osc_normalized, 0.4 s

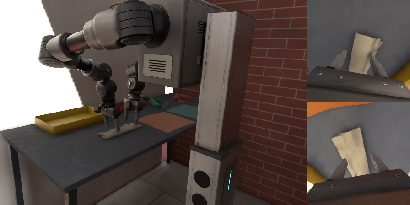R 418 -74 47, 0 17 -99, -100 0 0, 70. L 417 55 46, 0 -17 -99, 100 0 0, 70. Base. Camera -392 718 448, 62 -75 -25, -76 -64 4

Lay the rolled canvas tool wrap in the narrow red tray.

[-0.007, 0.018, -0.044, 0.009, -0.033, 0.000, -0.24, -0.006, 0.004, -0.042, -0.019, -0.035, 0.001, -0.21, 0.000, 0.000, 0.000]
